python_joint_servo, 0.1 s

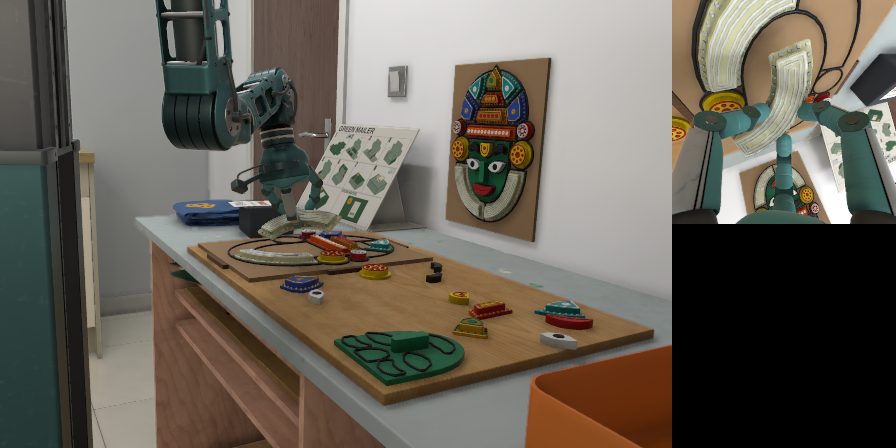R joints -62 2 106 -13 -112 -15, 287 321 111, 31 48 -82, 14 83 54, 36, tips 0 -26 152, 22 13 152, -23 13 152. Torso joints 798. Base. Camera 67 -801 302, 25 95 -18, 97 -25 3
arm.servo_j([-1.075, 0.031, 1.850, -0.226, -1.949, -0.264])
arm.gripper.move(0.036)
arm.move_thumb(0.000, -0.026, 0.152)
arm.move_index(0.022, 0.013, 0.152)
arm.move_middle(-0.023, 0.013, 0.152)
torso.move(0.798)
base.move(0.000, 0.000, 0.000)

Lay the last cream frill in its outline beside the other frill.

arm.servo_j([-1.227, 0.067, 1.810, -0.399, -1.917, -0.516])
arm.gripper.move(0.021)
arm.move_thumb(0.000, -0.017, 0.149)
arm.move_index(0.018, 0.007, 0.150)
arm.move_middle(-0.018, 0.005, 0.149)
